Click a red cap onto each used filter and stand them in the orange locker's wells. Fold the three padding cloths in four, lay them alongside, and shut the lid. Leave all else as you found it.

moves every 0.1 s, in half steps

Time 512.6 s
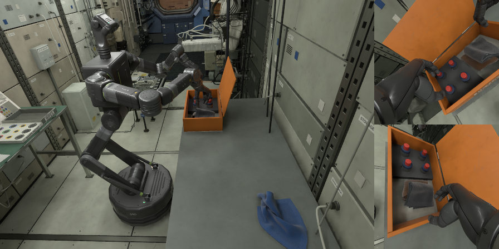C533 R511656542495599489569511572050t515514624i523579625m506579625r490540566l479539559e452612467 L502647612499600500403499523049t515485624i524421625m506421625r490460566l479461560e437645667

R493500444506536496500 L521508457
R495500442504536496500 L519510457
R495502444504536496500 L519508457500502498500
R495502444504536494500 L520508459
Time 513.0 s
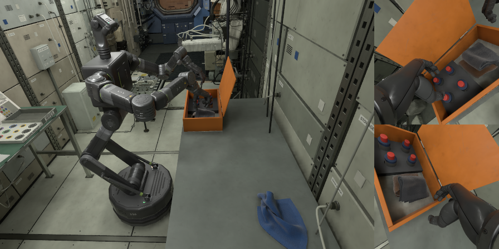C533 R510656531496600494585507553050t515514624i523579625m506579625r490540566l479539559e446612458 L507648604500600500403500524049t515485624i524421625m506421625r490460566l479461560e442646660

R493502444504536494500 L520510459
R493500444504536496500 L522510459
R495500446506536496500e474494469 L521510457
R495500450504534496500 L520508461
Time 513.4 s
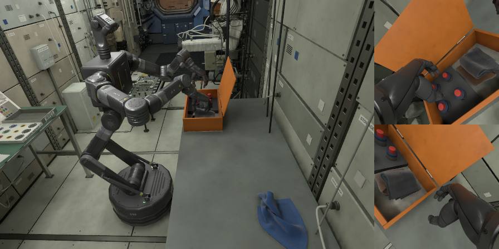C533 R510656520498600498595502530050t515514624i523579625m506579625r490540566l479539559e440613451 L511650596500600500403500524049t515485624i524421625m506421625r490460566l479461560e446646653

R495502456504530496500 L516506467
R494502466502524496500 L512506473
R496502474502518498500 L509506481
R497500488 L503502490
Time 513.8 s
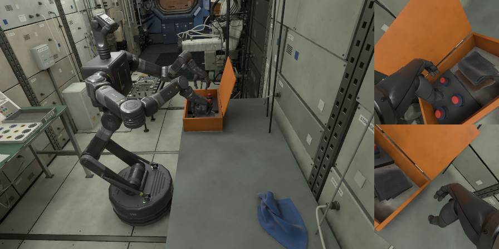C533 R509656513500600500599500515050t515514624i523579625m506579625r490540566l479539559e437613447 L514651591500600500403500524049t515485624i524421625m506421625r490460566l479461560e449646649

R498500494500504500500 L500502498
R498500500
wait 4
R498502502 L498502502
L498502504
